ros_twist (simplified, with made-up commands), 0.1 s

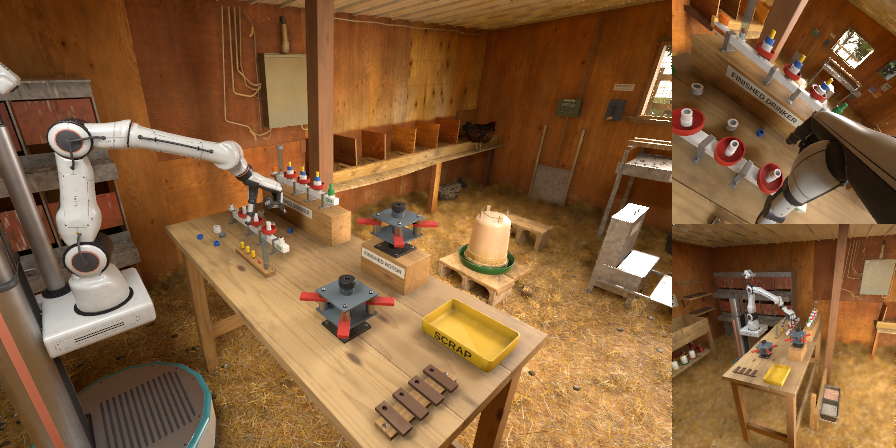R 631 -90 1000, 0 0 -100, 100 4 0, 91, tips 21 -10 176, 21 143 178, 9 62 105, -14 57 94, -30 56 84. Base. Camera 76 -1236 1522, 56 72 -41, 79 -61 0

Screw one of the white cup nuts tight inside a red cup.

twist: {linear: {x: -0.040, y: 0.092, z: 0.029}, angular: {x: -0.01, y: 0.00, z: 0.22}}
gripper: {position: 0.078}
thumb: {thumb_x: 0.000, thumb_y: 0.000, thumb_z: 0.000}
index: {index_x: 0.001, index_y: -0.030, index_z: -0.004}
middle: {middle_x: 0.000, middle_y: 0.000, middle_z: 0.000}
ring: {ring_x: 0.000, ring_y: 0.000, ring_z: 0.000}
little: {little_x: 0.000, little_y: 0.000, little_z: 0.000}
cmd_vel: {linear: {x: 0.000, y: 0.000}, angular: {z: 0.00}}
